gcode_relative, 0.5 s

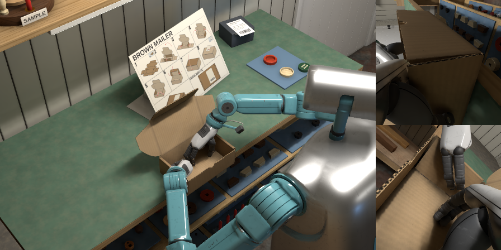R 550 61 797, 1 1 -100, 15 99 1, 56, tips 15 11 124, 20 82 126, 5 82 126. L 554 195 818, 74 6 -67, -8 100 0, 18, tips 17 -32 123, 22 -67 125, 4 -64 125. Base. Camera -402 927 2197, 55 -47 -69, -65 -76 -1

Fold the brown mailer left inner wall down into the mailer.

T1 G91 G1 X-0.1 Y0.1 Z-0.5 A0.0 B0.0 C0.0 S55.2
T1 M100 (thumb) 0.2 -0.3 1.0
T1 M100 (index) 1.3 -0.2 0.2
T2 G91 G1 X0.5 Y1.4 Z5.1 A0.0 B0.0 C0.0 S2.1
T2 M100 (thumb) 0.2 -5.4 -2.1
T2 M100 (index) -0.6 4.6 -2.1
T2 M100 (middle) -0.1 2.3 -0.9
